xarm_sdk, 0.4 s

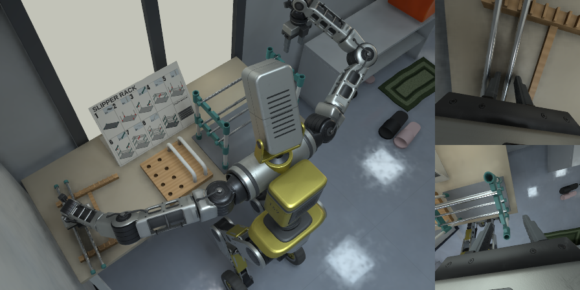R 379 -393 409, 0 0 -100, 0 -100 0, 64. L 423 611 25, 20 -2 -98, -12 -99 0, 30. Base. Camera -386 566 1573, 42 -32 -85, -61 -79 0
right.set_servo_cartesian([378.8, -393.2, 409.2, -179.9, 0.1, 0.2])
right.set_gripper_position(491)
left.set_servo_cartesian([422.9, 611.3, 24.5, 179.9, -11.4, -6.8])
left.set_gripper_position(229)
base.move(0.0, 0.0, 0.0)

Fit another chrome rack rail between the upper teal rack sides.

right.set_servo_cartesian([378.6, -393.1, 409.3, -179.9, 0.2, 0.2])
left.set_servo_cartesian([423.0, 611.5, 24.1, 180.2, -11.5, -6.9])
left.set_gripper_position(0)
